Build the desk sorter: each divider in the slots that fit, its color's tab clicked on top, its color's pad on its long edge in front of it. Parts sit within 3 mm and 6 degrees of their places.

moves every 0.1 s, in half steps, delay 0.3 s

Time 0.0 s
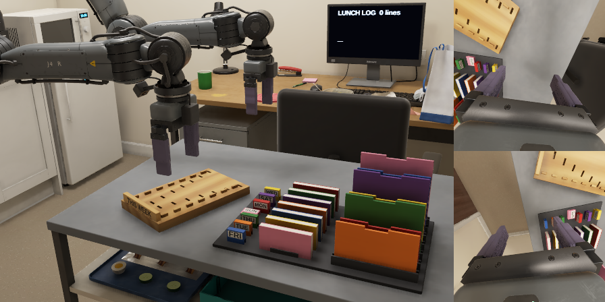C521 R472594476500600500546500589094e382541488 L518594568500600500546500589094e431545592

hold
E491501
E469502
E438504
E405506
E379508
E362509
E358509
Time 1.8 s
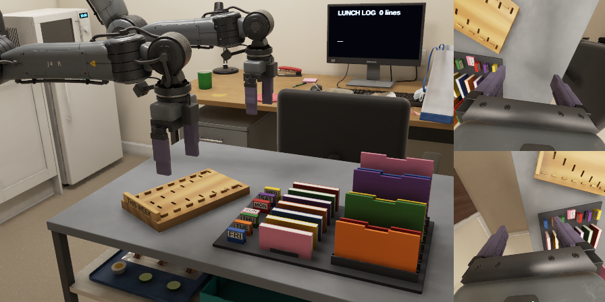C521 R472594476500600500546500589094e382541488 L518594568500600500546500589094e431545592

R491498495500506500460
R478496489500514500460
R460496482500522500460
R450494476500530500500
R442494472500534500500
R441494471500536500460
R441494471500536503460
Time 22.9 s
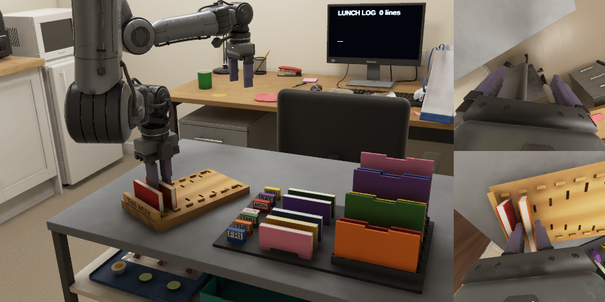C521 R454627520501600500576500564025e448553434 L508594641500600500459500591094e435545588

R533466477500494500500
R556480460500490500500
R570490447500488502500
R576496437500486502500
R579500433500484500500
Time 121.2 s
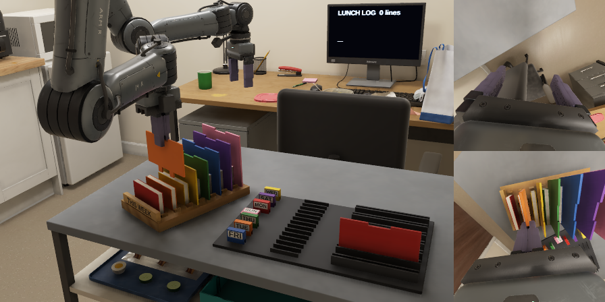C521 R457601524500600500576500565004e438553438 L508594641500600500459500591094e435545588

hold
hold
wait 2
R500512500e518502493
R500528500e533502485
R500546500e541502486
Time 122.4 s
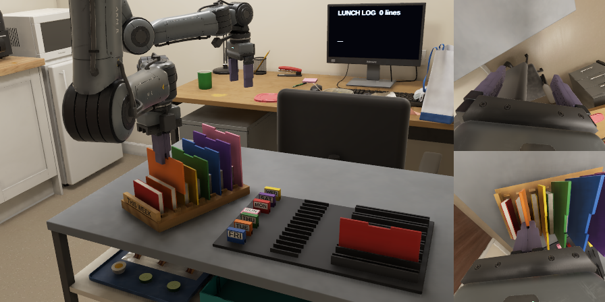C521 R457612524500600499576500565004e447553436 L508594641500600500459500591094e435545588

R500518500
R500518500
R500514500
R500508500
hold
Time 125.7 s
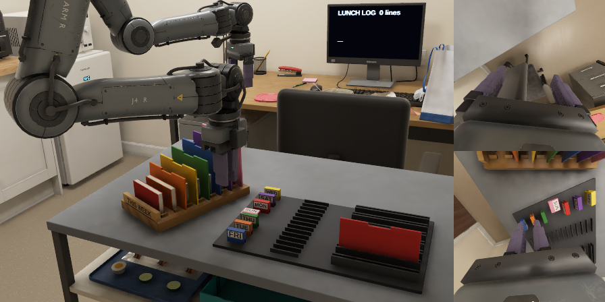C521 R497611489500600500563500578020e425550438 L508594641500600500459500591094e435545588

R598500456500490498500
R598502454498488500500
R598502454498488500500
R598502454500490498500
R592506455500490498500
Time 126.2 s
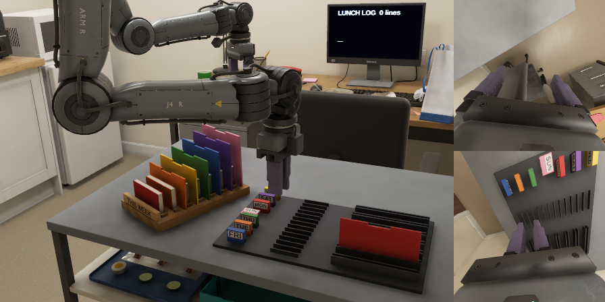C521 R524611476500600501554500584020e439554454 L508594641500600500459500591094e435545588

R586510457498492500500
R573512463498494500500
R557512472
R533514483
R516514491e523494485
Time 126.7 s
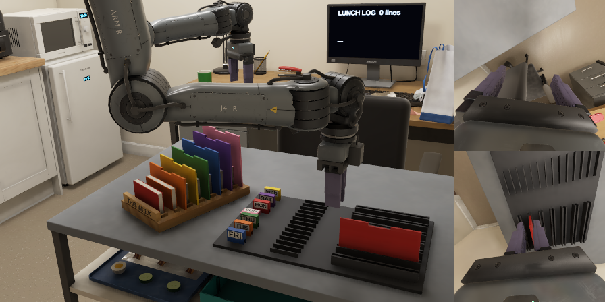C521 R550613464499600500546500589020e462555455 L508594641500600500459500591094e435545588

R506508496
hold
hold
hold
hold
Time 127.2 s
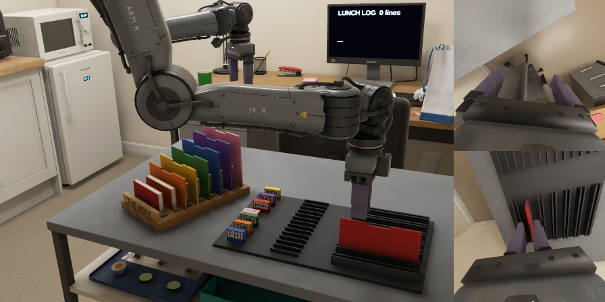C521 R559616459500600499544501590020e472553451 L508594641500600500459500591094e435545588

R500514500
R500526502502500500480
R498528500
R500524502
R500516502
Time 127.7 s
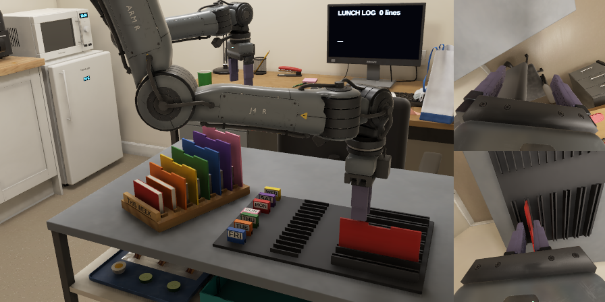C521 R559618459500600500544500590020e472553450 L508594641500600500459500591094e435545588

hold
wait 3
R500492500
R498480500
R492470504
R482468509
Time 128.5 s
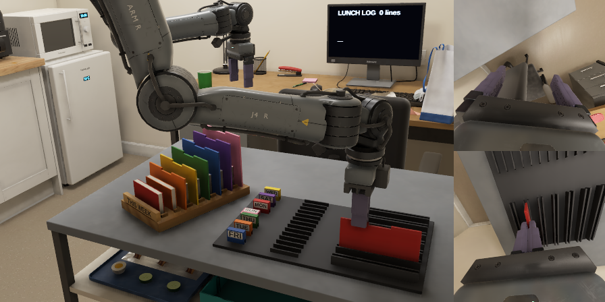C521 R558622459500600500544500590004e473552448 L508594641500600500459500591094e435545588

R461472519498502500500
R439480530
R420484539500506500500
R410484543500510500500
R406482544500510500500
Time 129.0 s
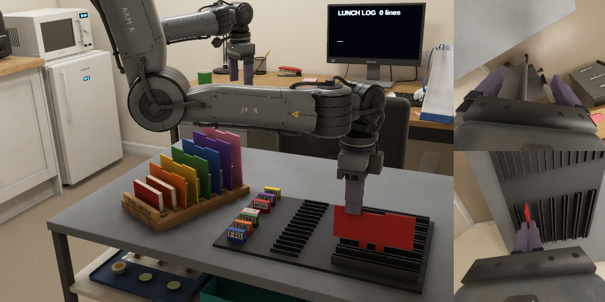C521 R554615462500600500545500589004e467554452 L508594641500600500459500591094e435545588

R406482544500510500500
R406484542500510502500e420492503
R406484542500510502500
R404484542502510500500
R404484542502510500500
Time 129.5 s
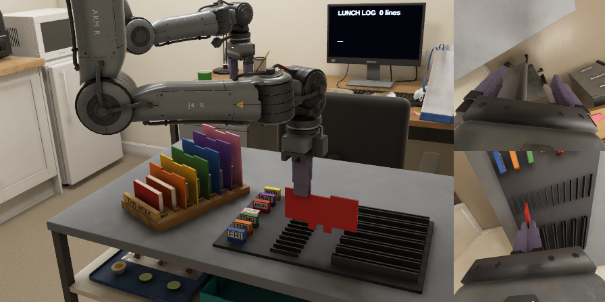C521 R530610473501600500552500585004e443555455 L508594641500600500459500591094e435545588

R404482540500510502500
R406480540500510502500
R404482538500510500500
R404482538500510500500e479480431
R406480540502510500500e494484438
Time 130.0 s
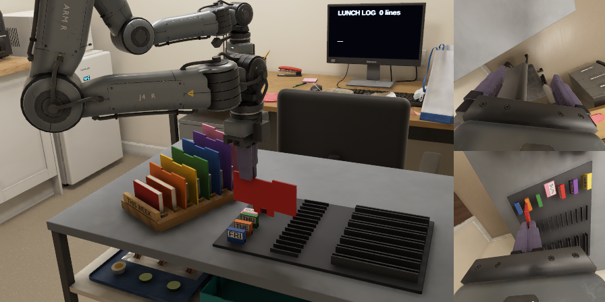C521 R503605485500600500560500580004e424550447 L508594641500600500459500591094e435545588

R408480547502510500500
R410484553500510502500
R414488559500510502500
R419492565500510500500
R423496567500510500500
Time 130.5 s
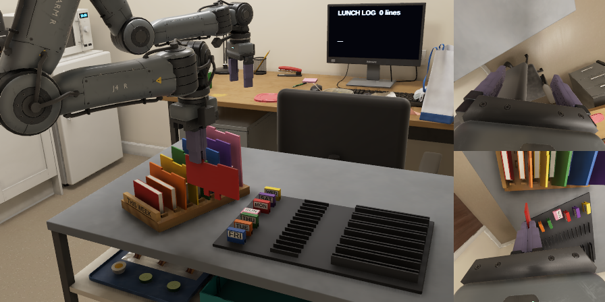C521 R480600495501600500567499574004e421546428 L508594641500600500459500591094e435545588

R429502569500510500500e541522538
R435506572500508500500e540522548
R448512562500506500500e549520538
R462518545e549514528
R479520525e535508515
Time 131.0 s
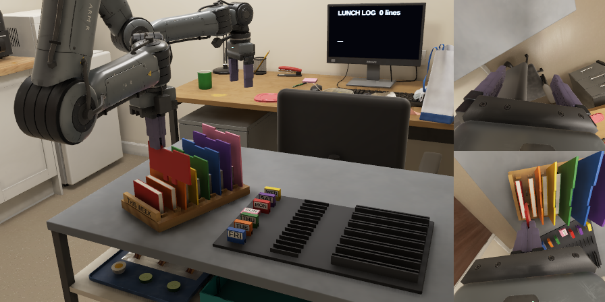C521 R454598513500600500575500567004e435550428 L508594641500600500459500591094e435545588

R491518514e522504507
R500512504e510502500
Re504500498
R502500500
hold
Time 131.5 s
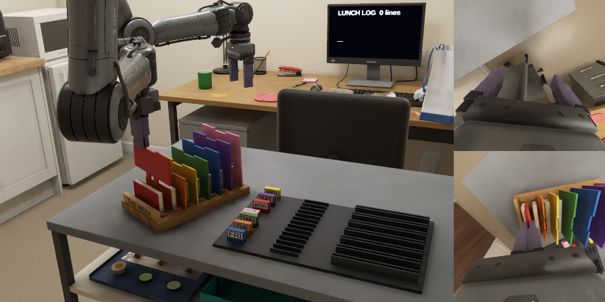C521 R445602524500600500576500565004e445553435 L508594641500600500459500591094e435545588

hold
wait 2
R502512500
R502526498e522500493
R502544498e534500491
R500558498e532500493
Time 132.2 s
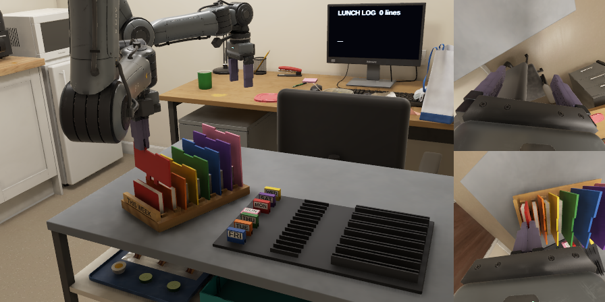C521 R445603524500600500576500565004e446553435 L508594641500600500459500591094e435545588

R500554498e524500497
R500540500
R500528500
R500520500
R500518500
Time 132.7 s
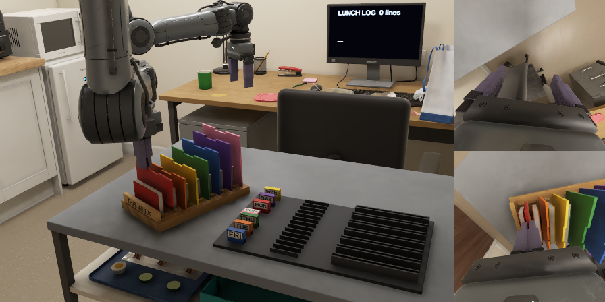C521 R445616524500600500576500565004e453553434 L508594641500600500459500591094e435545588

R500518500
R500514502
R500512500502500502500
hold
hold
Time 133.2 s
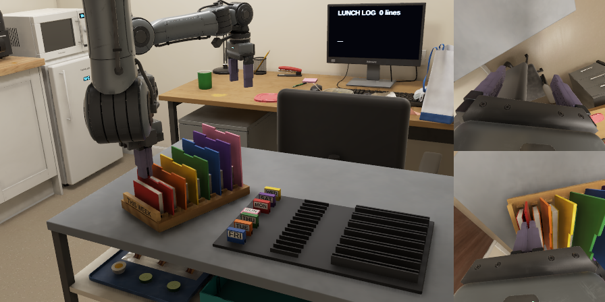C521 R445621524501600499576500565004e455553435 L508594641500600500459500591094e435545588

hold
R500494496
R500480496
R500462498
R502452500
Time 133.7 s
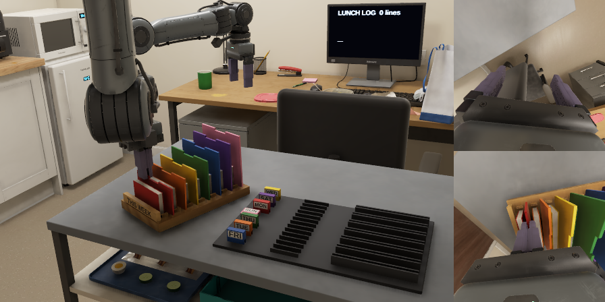C521 R445621524501600499576500565004e455554436 L508594641500600500459500591094e435545588

R500460500
R498474500
R500486502e508500500
Re508500500
hold
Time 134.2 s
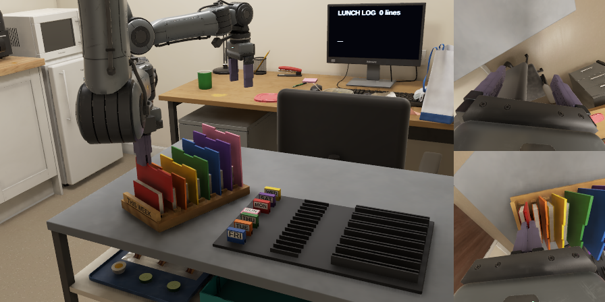C521 R445612524500600500576500565004e452553433 L508594641500600500459500591094e435545588

hold
hold
R498512500
R498526500
R498528502
R500522502
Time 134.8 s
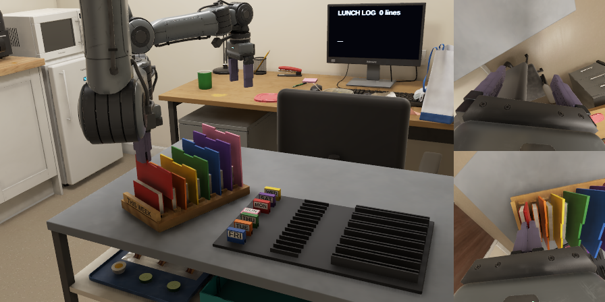C521 R445611524500600500576500565004e453553434 L508594641500600500459500591094e435545588

R500512500
hold
hold
R502500500
hold
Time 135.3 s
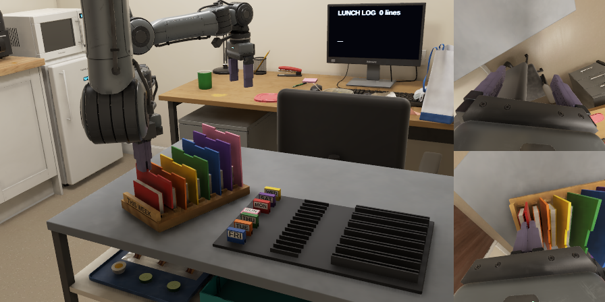C521 R445617524500600500576500565004e454553434 L508594641500600500459500591094e435545588

R500504500
R498508500
R500508500
R502508500
R500510500
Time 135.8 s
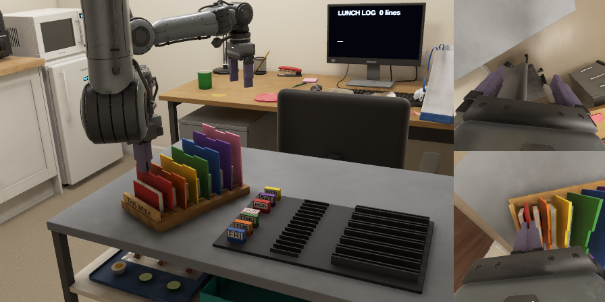C521 R445617524500600500576500565004e454553434 L508594641500600500459500591094e435545588

R498508502
R500508502
R502508500
R500508500
R500508500
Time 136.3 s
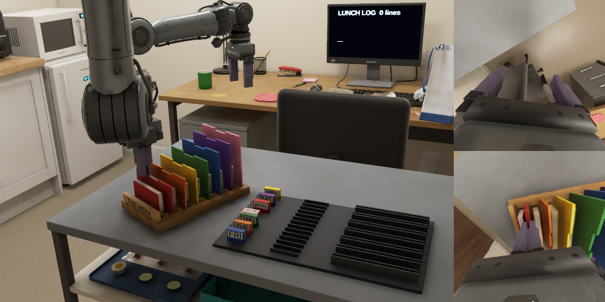C521 R445620524500600500576500565004e454553434 L508594641500600500459500591094e435545588

R500510500
R500512500
R500514498
R500514498
R500500498500500500500
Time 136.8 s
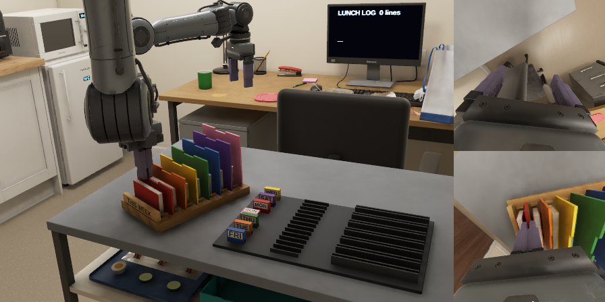C521 R445621524501600499576500564004e455554436 L508594641500600500459500591094e435545588

hold
hold
R500500498500500500500
hold
R500500498
R500500498502500502516
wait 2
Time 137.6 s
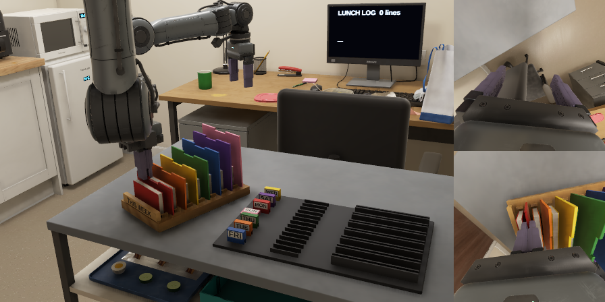C521 R445622524501600499576500565004e455554436 L508594641500600500459500591094e435545588

hold
hold
hold
hold
R500500500
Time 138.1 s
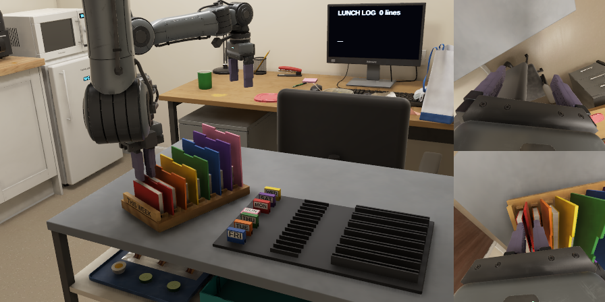C521 R445622524500600500576500565020e454553435 L508594641500600500459500591094e435545588

hold
hold
hold
hold
hold
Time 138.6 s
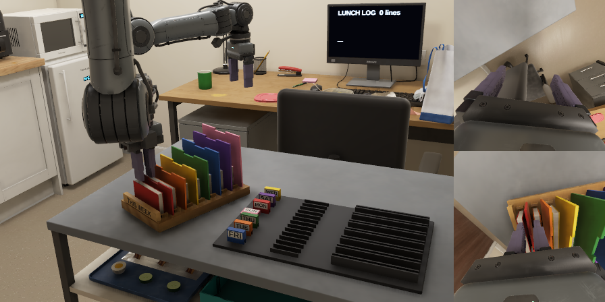C521 R445622524500600500576500565020e454553435 L508594641500600500459500591094e435545588

hold
hold
R500488500
R500474500
R502456500
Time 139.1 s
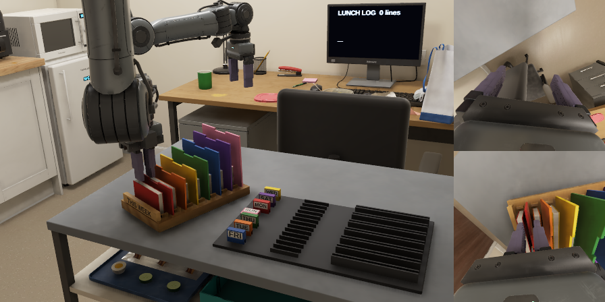C521 R445622524500600500576500565020e454553435 L508594641500600500459500591094e435545588

R504438500500498500500
R512424498500492500500
R520418495500488500504
R532432491498486500500
R546454490498484500500
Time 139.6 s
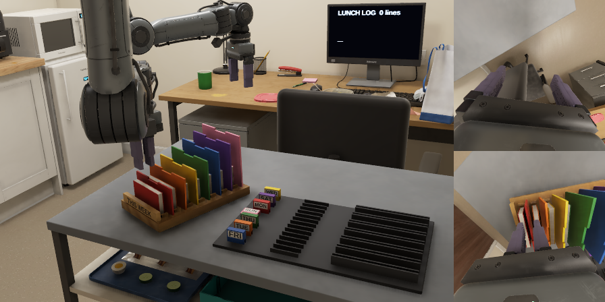C521 R445612524500600501576500565020e453553434 L508594641500600500459500591094e435545588

R564482488500484500500
R579506485500484500500
R589524483500484498500
R595534482500484498500
R597538480498484500500
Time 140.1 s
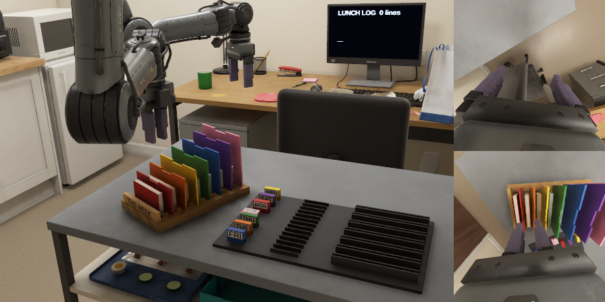C521 R456597522499600500567500575024e448553432 L508594641500600500459500591094e435545588

R595538482500484500500
R597536484500484498500
R597536482500484498500
R597538482500486498500
R593540482500488498500
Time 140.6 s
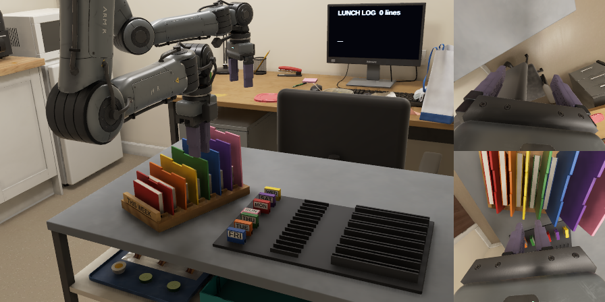C521 R482606517499600500554500584024e442553436 L508594641500600500459500591094e435545588

R585548483
R571554487500498500500
R548556492
R528550495
R512538496
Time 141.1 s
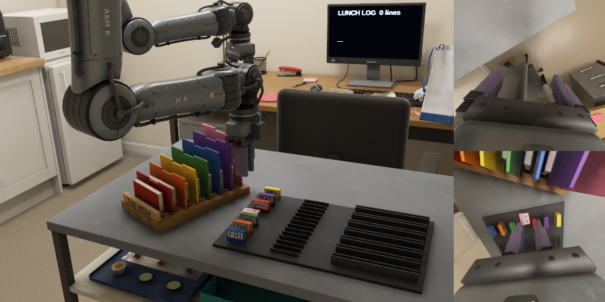C521 R507618512500600500544500590024e446555446 L508594641500600500459500591094e435545588

R504524498
R500512500
hold
hold
hold
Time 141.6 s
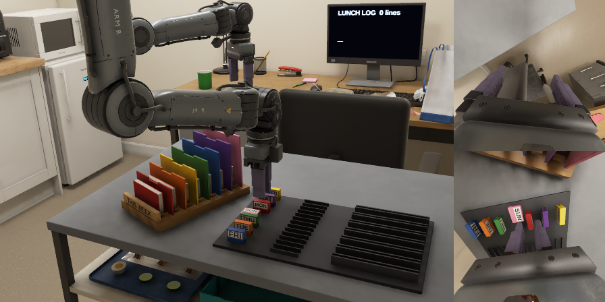C521 R515629510500600500544500590024e452555449 L508594641500600500459500591094e435545588

hold
R500500500500478500500
R500500500500450500500e516500491
R500500500500428500500
R502500498500412500500
R500500500500402500500
R500500502500398500500
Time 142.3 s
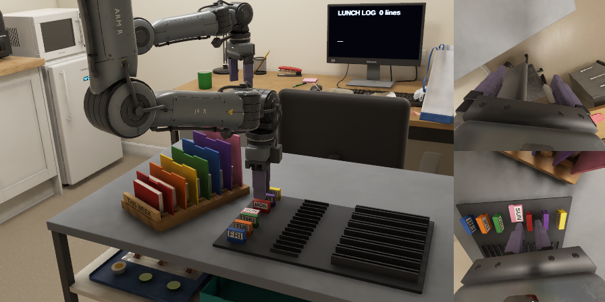C521 R515630511500600500527500596024e453555448 L508594641500600500459500591094e435545588

R500500502500396502500
R500500500500396502500e546494494
R500500500500396500500
R500500500500396500500
R500500502500396502500
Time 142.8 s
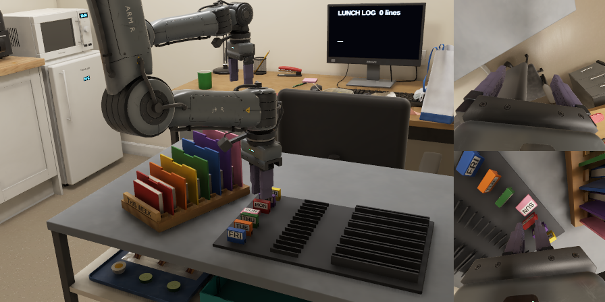C521 R515630510500600500440500580024e461555446 L508594641500600500459500591094e435545588

R500500500500396502500
R502500500500396500500
R500500500500396500500
R500500500500400502500
R500500500500408502500
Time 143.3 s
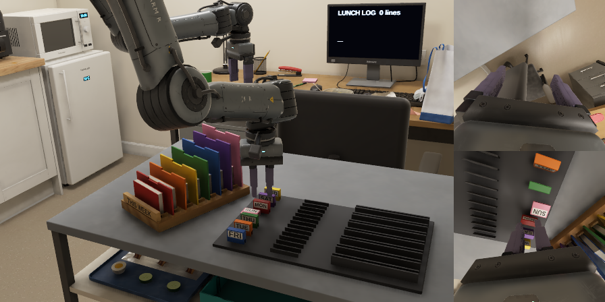C521 R515630511500600500400500492024e477551442 L508594641500600500459500591094e435545588

R500500500500426500500
R498500500500444500500
R498500502500468500500
hold
hold
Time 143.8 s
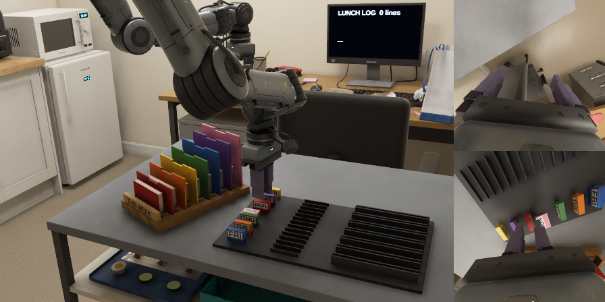C521 R515630511500600500443500418024e492545440 L508594641500600500459500591094e435545588

R500500500
hold
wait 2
R500514498
R500528498500500500476
R500532498
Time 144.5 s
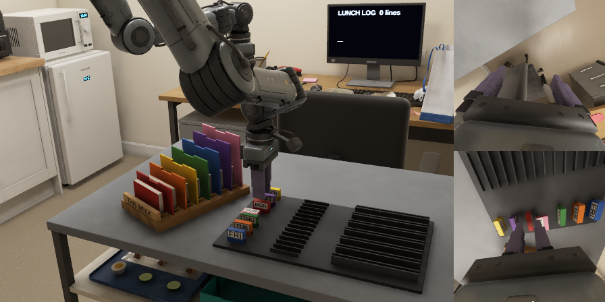C521 R515630511500600500455500411024e493544440 L508594641500600500459500591094e435545588

R500526500
R500514500
R500504500
hold
hold
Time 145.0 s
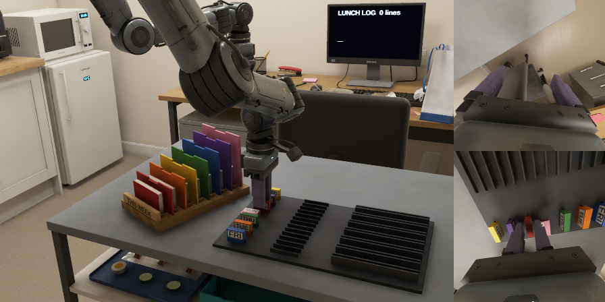C521 R515636510500600500455500411021e493544440 L508594641500600500459500591094e435545588

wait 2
R500490500
R498474500
R492454502500502500500
R484440501500504500500
R464436499500508500500
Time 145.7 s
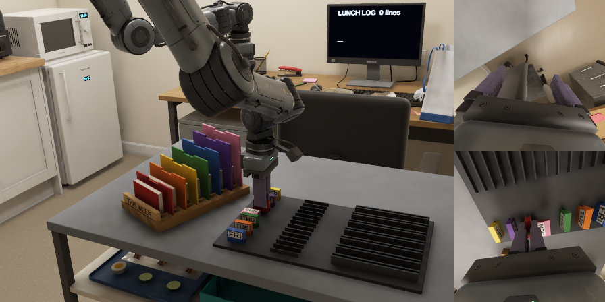C521 R515635510500600500455500411011e493544440 L508594641500600500459500591094e435545588

R442440498500514500500e506496494
R418454491500516502500e543472486
R409464479498516502500e559458480
R405470462498516502500e551460478
R404474456498516502500e541466482
